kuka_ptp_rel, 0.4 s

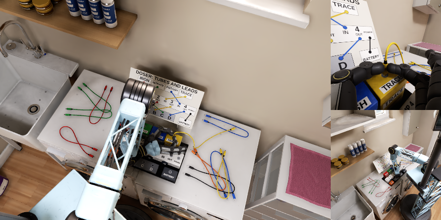R joints -25 83 6 117 51 -107 100, 647 99 131, 92 -39 -1, -39 -92 1, 3, tips 0 -15 159, 30 95 176, 0 11 161, -30 95 176. Torso joints 768. Base. Camera 169 -161 1401, 39 28 -88, 64 -76 5

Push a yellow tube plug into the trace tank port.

PTP_REL {A1 -3.04, A2 0.46, A3 -2.54, A4 -0.78, A5 2.21, A6 2.64, A7 2.01}
GRIP(0.0)
